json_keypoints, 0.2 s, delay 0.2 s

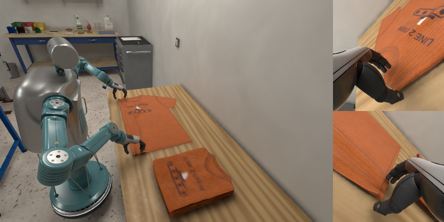R 417 -311 840, 6 0 -100, 100 1 6, 62, tips 15 8 124, 21 85 125, 4 85 125. L 415 316 841, 5 0 -100, -100 0 -5, 62, tips 15 -8 124, 21 -85 125, 4 -85 125. Base. Camera 327 -970 1566, 31 76 -56, 94 -34 6
{"right": {"points": [409.9, -311.5, 960.0, 375.7, -311.8, 837.9, 457.6, -310.7, 842.5], "thumb": [15.1, 8.1, 124.1], "index": [20.9, 85.1, 125.3], "middle": [3.7, 85.0, 125.0]}, "left": {"points": [409.6, 315.4, 961.2, 374.3, 315.4, 839.4, 456.4, 315.7, 843.4], "thumb": [15.1, -8.0, 124.2], "index": [21.2, -85.3, 125.3], "middle": [4.2, -84.9, 125.2]}, "base": [0.0, 0.0, 0.000]}

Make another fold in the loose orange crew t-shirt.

{"right": {"points": [416.2, -308.8, 976.6, 379.4, -308.7, 855.1, 461.9, -308.3, 858.2], "thumb": [15.2, 8.2, 124.1], "index": [20.9, 85.7, 125.1], "middle": [3.8, 84.3, 125.6]}, "left": {"points": [415.4, 313.5, 977.2, 377.8, 313.7, 856.0, 460.0, 313.9, 858.4], "thumb": [15.2, -7.5, 124.2], "index": [21.3, -86.2, 125.1], "middle": [3.7, -85.8, 124.8]}, "base": [0.0, 0.1, 0.000]}
